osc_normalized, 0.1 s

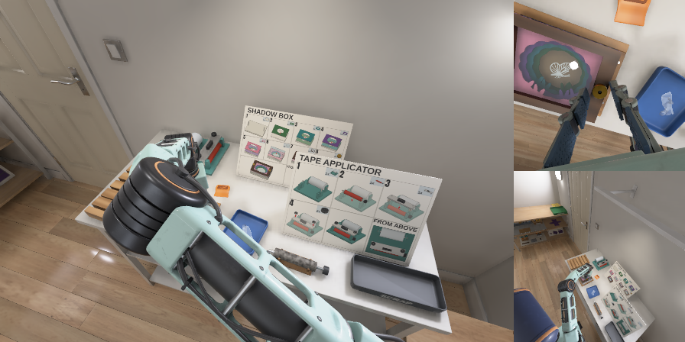R 398 491 89, 2 1 -100, 57 -82 1, 38. Base. Head 17 46. Camera -3 159 766, 67 21 -72, 30 -96 0

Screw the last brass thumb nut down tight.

[-0.001, 0.000, 0.040, 0.000, 0.000, 0.083, 0.45, 0.000, 0.000, 0.000, 0.000, 0.000]
